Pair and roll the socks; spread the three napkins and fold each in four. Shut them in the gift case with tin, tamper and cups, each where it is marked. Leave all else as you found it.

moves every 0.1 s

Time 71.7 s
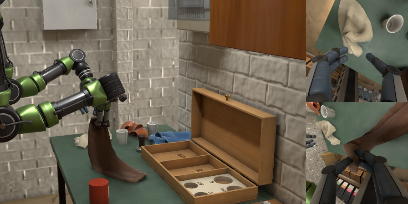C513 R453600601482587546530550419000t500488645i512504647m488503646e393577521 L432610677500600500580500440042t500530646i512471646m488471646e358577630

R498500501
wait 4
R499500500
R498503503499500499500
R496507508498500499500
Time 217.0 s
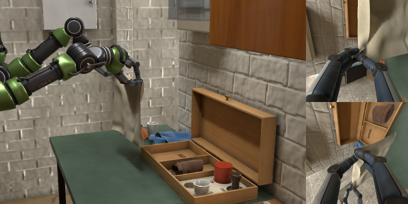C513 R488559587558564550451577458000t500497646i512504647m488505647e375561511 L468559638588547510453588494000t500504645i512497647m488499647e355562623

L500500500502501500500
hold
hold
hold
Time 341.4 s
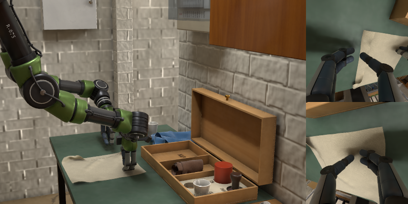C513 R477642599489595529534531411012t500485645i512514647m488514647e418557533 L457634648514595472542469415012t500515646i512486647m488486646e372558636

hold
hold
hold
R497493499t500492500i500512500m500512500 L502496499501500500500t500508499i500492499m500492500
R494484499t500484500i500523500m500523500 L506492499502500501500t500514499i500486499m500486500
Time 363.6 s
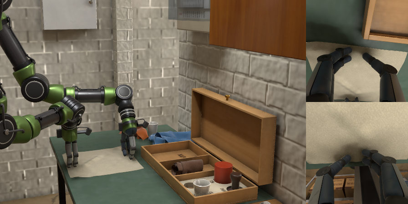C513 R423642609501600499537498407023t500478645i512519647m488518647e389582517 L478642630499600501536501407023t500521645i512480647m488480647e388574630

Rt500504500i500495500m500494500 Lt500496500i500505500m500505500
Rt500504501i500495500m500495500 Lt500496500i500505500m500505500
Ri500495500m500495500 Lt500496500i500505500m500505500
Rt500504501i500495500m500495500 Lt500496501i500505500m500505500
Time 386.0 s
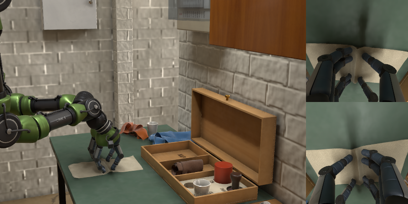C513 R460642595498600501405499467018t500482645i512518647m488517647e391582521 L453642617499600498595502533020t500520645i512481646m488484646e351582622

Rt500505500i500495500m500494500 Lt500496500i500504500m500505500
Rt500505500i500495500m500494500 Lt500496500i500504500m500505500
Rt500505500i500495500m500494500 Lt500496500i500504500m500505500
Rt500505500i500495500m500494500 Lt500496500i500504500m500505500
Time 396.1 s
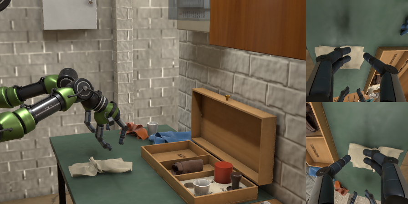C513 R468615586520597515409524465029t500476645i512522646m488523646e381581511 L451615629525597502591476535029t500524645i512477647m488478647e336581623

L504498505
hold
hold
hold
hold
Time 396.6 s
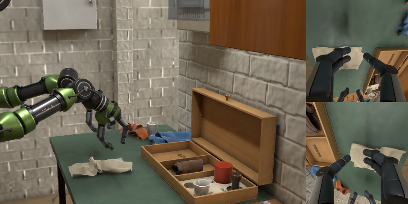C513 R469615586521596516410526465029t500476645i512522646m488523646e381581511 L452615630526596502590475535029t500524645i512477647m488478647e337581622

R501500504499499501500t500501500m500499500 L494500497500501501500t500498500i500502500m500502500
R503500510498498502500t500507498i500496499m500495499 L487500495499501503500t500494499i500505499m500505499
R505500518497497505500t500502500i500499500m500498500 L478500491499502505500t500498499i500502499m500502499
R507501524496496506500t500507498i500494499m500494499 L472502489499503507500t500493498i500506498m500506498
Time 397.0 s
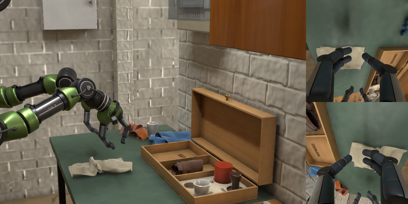C513 R470615588519597514410523463023t500480644i512521646m488520646e384582514 L449615629524597502591477534023t500520645i512480646m488481646e335581623

R507503528495495508500t500500501i500500501m500499500 L469503486498504509500t500501501i500499501m500499501
R506505531495495508500t500505499i500496499m500495499 L468505485498504510500t500502501i500499501
R504507532494494509500t500496502i500502501m500502501 L469507485498504511500m500497501
R502509534494494510500 L472509485498504512500
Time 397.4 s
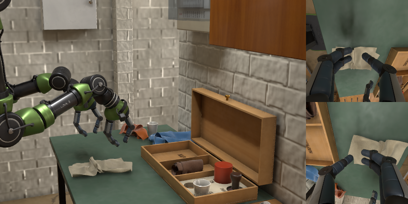C513 R472617598509599509410512457018t500483644i512518646m488517646e394582524 L438617624513599499595488530024t500521645i512480647m488480647e330580624

R497510534494495509500t500496501 L477511485498504511500
R492511533495496508500 L484512484499504510500
R489513531496497505500 L490514482500502507500
R486515529497498503500 L495516479
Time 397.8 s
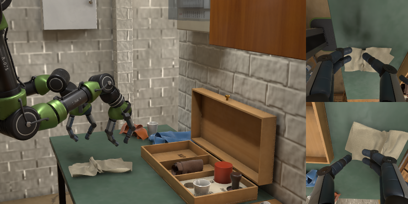C513 R470621610499600502412500452024t500479645i512520647m488520647e402580534 L432621619501600498597499526025t500522645i512480647m488479646e329580625

R485517528498499501500 L498518477501500503500
R485520526498500500500 L501521476
R488525520498500500500 L501525480501500502500
R492529513 L501530486
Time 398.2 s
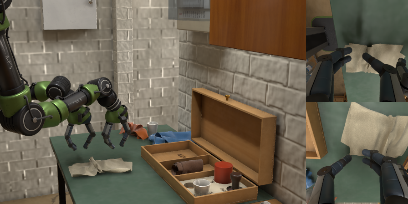C513 R466628619498600499413498451024t500479645i512520647m488520647e403579539 L432628611498600499597502526025t500522645i512480647m488479646e332580627

R495533507 L500533492
R497534503500500500500 L500534496
R498530500 L500529498
R499523499 L499523499500500500500
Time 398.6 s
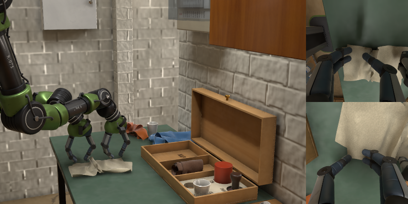C513 R465640620498600498413497451024t500479645i512520647m488520647e403579541 L432639609498600499597503526025t500522645i512480647m488479646e333580627

R499514499 L499514499
hold
hold
hold
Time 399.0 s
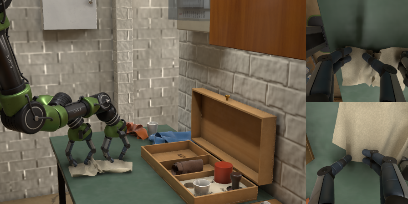C513 R465642620498600499413498451024t500479645i512520646m488520647e404579541 L432642609498600499597502526024t500521645i512480647m488479646e333580627

Rt500503500i500496500m500496500 Lt500497501i500504500m500504500
Rt500504500i500495500m500495500 L499502500i500505500m500505500
Lt500496501
Rt500504500i500495500m500495500 Lt500495500i500505500m500505500
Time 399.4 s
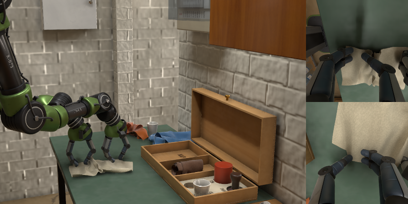C513 R465642621498600499413498451018t500481645i512517646m488517646e404579541 L432642609498600499597502526018t500518645i512484647m488483646e333581627

Rt500504500i500496500m500495500 Lt500495500i500505500m500505500
Rt500504500i500496500 Lt500495500i500505500m500505500
Rt500504500i500496500m500495500 Lt500496500i500505500m500505500
Rt500505500i500496500m500495500 Lt500496500i500506500m500505500
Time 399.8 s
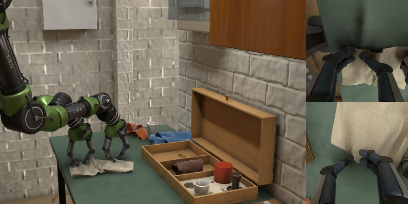C513 R465642621498600499413498451011t500484645i512513646m488513646e404579541 L432642609498600499597502526008t500513645i512488647m488488647e333581627

Ri500496500 Lt500496500i500506500m500505500
Rt500505500i500496500m500495500 Lt500496500i500506499m500505500
Rt500505500i500496500m500495500 Lt500499500i500507499m500505500
Rt500505500i500496500 Lt500501500i500502499m500506500
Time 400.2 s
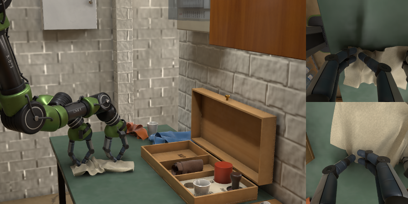C513 R465642621498600499413498451002t500489646i512508646m488508646e404579541 L432642609498600499597502526002t500511646i512492647m488492647e333581627

Rt500505500i500496500m500495500 Lm500506499
Rt500505500i500496500m500495500 Lm500507499
Rt500506500i500496500m500495500 Lt500490496i500509497m500507496
Rt500506500i500496501m500495500 Lt500482491i500515493m500513492
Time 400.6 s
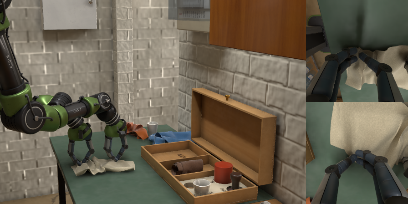C513 R465642621498600499413498451000t500492646i512504646m488504647e404579541 L432642609498600499597502526001t500513646i512493647m488496647e333581627

Rt500503499i500499500m500498499 Lt500475486i500520490m500518489
Rt500512494i500492496m500490495 Lt500478488m500517491
Rt500521488i500485492m500483491 Li500516492
Rt500526484i500481489m500479489
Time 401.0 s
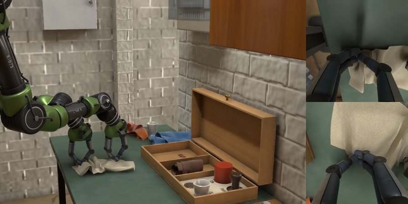C513 R465642621498600499413498451000t500495645i512502646m488502646e404579541 L432642609498600499597502526000t500509644i512497645m488497645e333581627

Ri500483491
hold
Rt500523486
hold
hold
R499502498
hold
hold
L499501499
R499501498
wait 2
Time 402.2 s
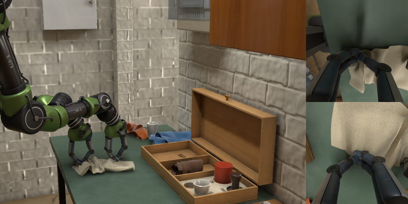C513 R465642621498600499413498451000t500497644i512500645m488500646e404579541 L432642609498600499597503526000t500509644i512497645m488497645e333581627

R500494498t500522487m500483491 L499497500
R501487498500501500500t500512492i500494496m500492495 L499492500
R502475497501502499500t500489500i500513501m500512500 L499486501501500499500
R502466496501503498500t500472501i500527501m500527501 L499480501501500498500
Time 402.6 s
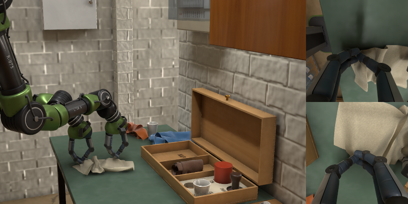C513 R466638620498600499412498453000t500494643i512505645m488504645e403579540 L432640610498600499597502526000t500508643i512498645m488497646e333581627

R502462492505505497500t500474502m500525501 L499474502501500496500
R502463488509507496500t500477501i500522501m500522501 L499471503501499495500
R502468483513509494500t500489500i500513500m500514500 L499470504502498495500
R501472480516511494500 L500471505502498495500
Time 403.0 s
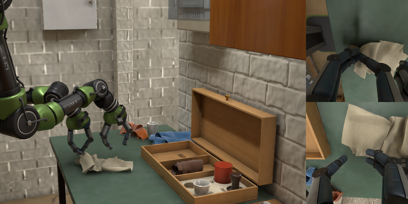C513 R467626616504599510408508460046t500467645i512531646m488530647e400580535 L432630611504600501596496527000t500508643i512498645m488497646e330580628

R500476476518512493500 L502471506502498494500
R498479473518512493500 L503473507502497494500
R497481472518511493500 L503473507502497494500
R496483472519511493500 L503474507502497494500
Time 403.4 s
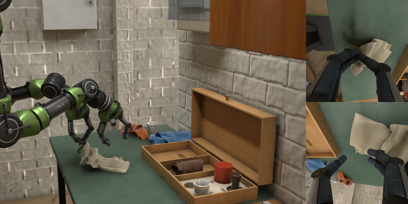C513 R466618608514594530405522476050t500466645i512533646m488533647e391582521 L433621614511599503595489530000t500507643i512498645m488497646e328580628

R495484474519511493500 L503473508502497493500
R493484475519511494500 L504472508503497493500
R492484477520510495500 L505471509503497492500
R490484478521509496500 L505471509504496491500
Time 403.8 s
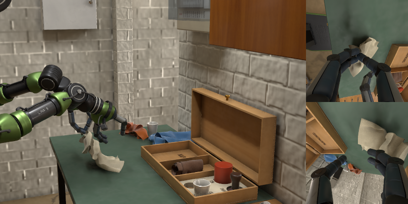C513 R465613600525584548405531495050t500466645i512533646m488533647e380581508 L435611617519598506592480533000t500507643i512498645m488497646e327579629

R489485479521509497500 L506470510504496491500
R487486479521509497500 L507469510504496491500
R485486479522508497500 L508469511504496491500
R484487479522508497500 L509469512504495490500
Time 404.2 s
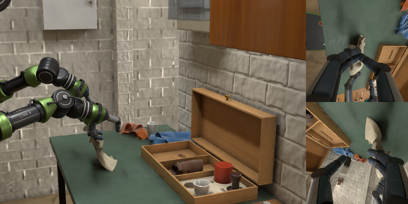C513 R461608594534569564407534513050t500466645i512533646m488533647e370577497 L438601620529595512588469536000t500507643i512497645m488497646e327579629

R482488479522508498500 L510468512504495490500
R481489481521507498500 L511469512504495491500
R482491484518506498500 L510473511504496492500
R486493488516507501500 L508477510503497493500
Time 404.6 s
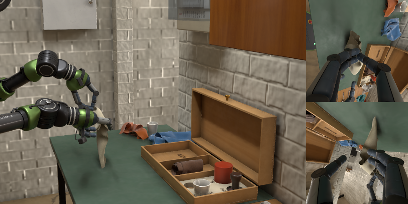C513 R455604588541552575409531528050t500466645i512533646m488533647e361572486 L442591624537591518582459539000t500507643i512497645m488497646e329580628

R492495493518514515500 L509475510504497493500
R496497497523522531500 L510471511505497492500
R499499500526528544500 L512467512506497491500
R499501501527530550500 L512466513505497490500
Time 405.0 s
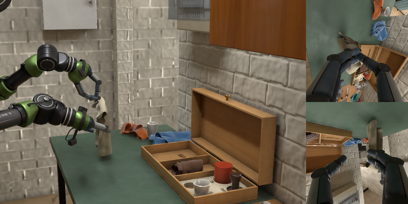C513 R454602586544546577417489554050t500466645i512533646m488533647e362571484 L446581628545586524577449539000t500507643i512497645m488497646e332580627

R498501501527530551500 L512466513505497490500
R497501501528530551500 L512467512505496491500
R497500501528530551500 L511468511505496491500
R498500501528529552500 L510469511505497491500
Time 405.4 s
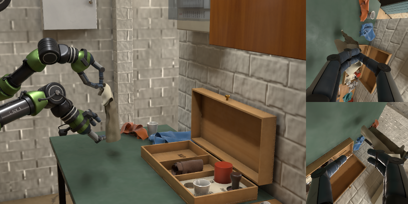C513 R454603586544546577464430562050t500466645i512533646m488533647e364574491 L450570632553579530569439539000t500507643i512497645m488497646e336581626

R499499501528529552500 L510471510505497492500
R499499501528529551500 L509473510505497493500
R499499501528530551500 L508475509504497493500
R499499500528530551500 L507478508504498493500
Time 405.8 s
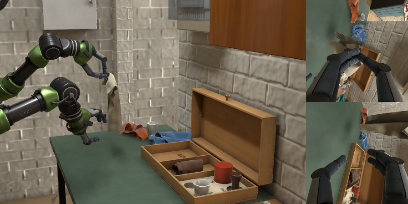C513 R454603587544546577532412535050t500466645i512533646m488533647e364577501 L454561636558573536562432538000t500507643i512497645m488497646e341582625

R500499499528530551500 L507480507503498494500
R500499499528530551500 L506483506503499495500
R500499500528530551500 L504486504502499496500
R499499500529530551500 L503489503502499497500
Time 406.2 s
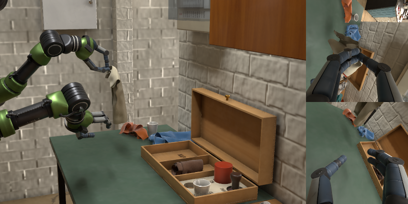C513 R454603587544547577582444488050t500466645i512533646m488533647e365578508 L456555638562568539558427537000t500507643i512497645m488497646e344582624

R499499500529530551500 L502491503
R499499500528529548500 L501494502501499498500
R499499500520521534500
R499499499511511518500 L499498500
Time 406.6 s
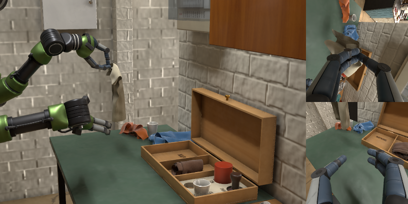C513 R454603587543547577588496453050t500466645i512533646m488533647e362578511 L457553639562567540556426536000t500507643i512497645m488497646e345582624

hold
hold
R499500500
hold
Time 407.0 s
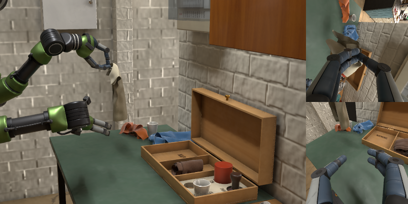C513 R454603586543547577587500451050t500466645i512533646m488533647e362578512 L457553639563567540556426536000t500507643i512497645m488497646e345582624

R499498500 L499498500
R499491500e501492500 L499492500e500492500
R499482500e501483500 L499483500e500483500
R499474500e501476500 L499473500e502476500
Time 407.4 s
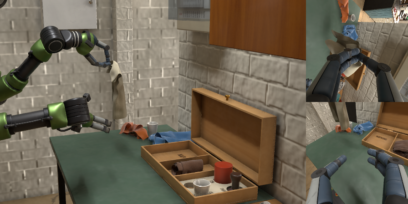C513 R454599587543547577587500451050t500466645i512533646m488533647e362576512 L457550639563567540556426537000t500507643i512497645m488497646e345580623

R499468500e501474500 L499467499e505474499
R499470500e501474500 L499469499e504474499
R499471500e501474500 L499471499e502474500
R499474500e500474500 L499474500e500474500
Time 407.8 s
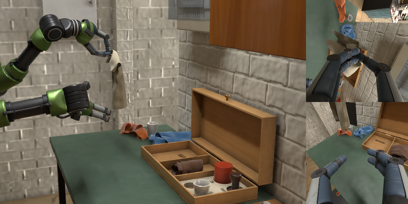C513 R454589587543547577587499451050t500466645i512533646m488533647e362567512 L457540639563567540556426536000t500507643i512497645m488497646e347571623

R499475500e500474500 L499475500e499474500
R499480499e500474500 L498480500e495474501
R499488499e500481500 L498487500e494481501
hold
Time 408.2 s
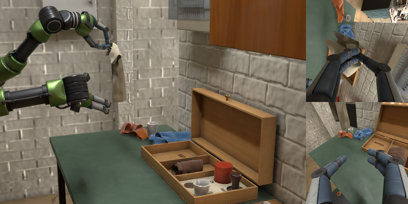C513 R454583586543547577587500451050t500466645i512533646m488533647e362558512 L456533639562567540556426537000t500507643i512497645m488497646e345563623

R499498500
hold
hold
hold
hold
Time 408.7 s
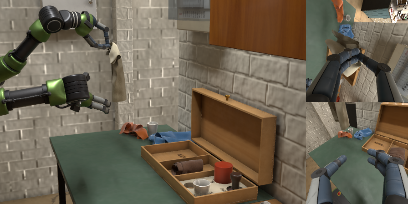C513 R454583587543547577587499451050t500466645i512533646m488533647e362558512 L457533639563567540556426536000t500507643i512497645m488497646e345562624

hold
hold
hold
R499500501 L500501500498498499500
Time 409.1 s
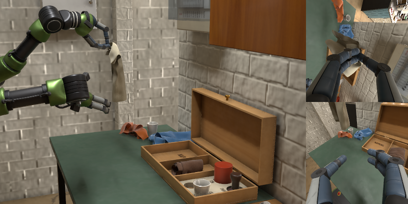C513 R454583587543547577587499451050t500466645i512533646m488533647e362558512 L456533639563567540556426537000t500507643i512497645m488497646e345562624

R498501502500501500500 L500503501496495498500
R497503503501502500500 L501506502494490497500
R496505504 L502508503492487496500
R496505505501502499500 L502509503491485495500
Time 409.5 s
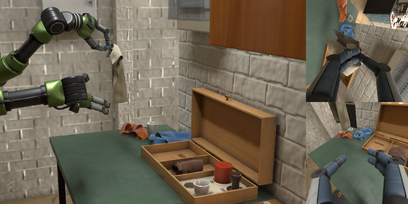C513 R453584588545546577587500450050t500466645i512533646m488533647e361557511 L457536640560568542549427548000t500507643i512497645m488497646e347562623

R496505506501503499500 L502509503491484495500
R496505506501503499500 L502509503491483495500
R496505505502503499500 L502509503490483494500
R496505505502503499500 L503509503490484494500
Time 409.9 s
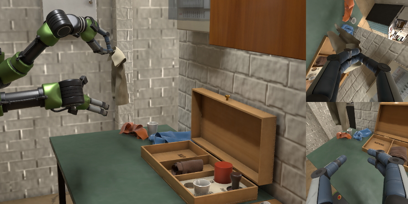C513 R452586590548544576585500447050t500466645i512533646m488533647e360557508 L458539641556569546533431564000t500507643i512497645m488497646e352562622

R496506505502503499500 L502509503490484495500
R495506506 L502509503490484495500
R495506506501502499500 L502510503491484495500
R496505506501503499500 L503509503491484495500
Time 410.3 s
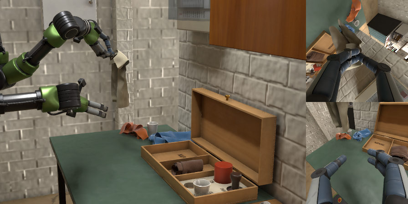C513 R451588592550543575583500445050t500466645i512533646m488533647e359556506 L459543642552571548516437576000t500506643i512497645m488498646e357562621

R496505506501503499500 L502509504490484495500
R496505506502503499500 L502509504490483495500
R495505505502503499500 L502510504490483495500
R495505505 L502509503490484494500
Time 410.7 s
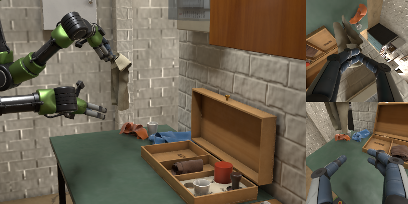C513 R450590594553541574581500442050t500466645i512533646m488533647e358556504 L460546643547574549497446584000t500506643i512497645m488498646e363561619

R495505505501502499500 L502509503490484494500
R496505506501503499500 L502509504490484495500
R496505506502503499500 L502509504490484495500
R496505506502503499500 L502509504490484495500
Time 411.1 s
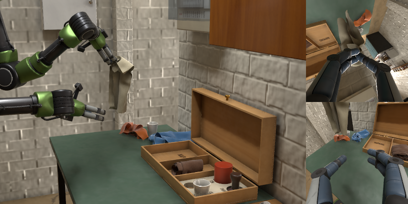C513 R449592596556539573579500439050t500466645i512533646m488533647e359555501 L461549645543576549477457587000t500506643i512497645m488498646e369560618

R495505506 L502509503491484495500
R496505505501502499500 L501507503492486496500
R496504504 L500506503494489497500
L500503502496494498500
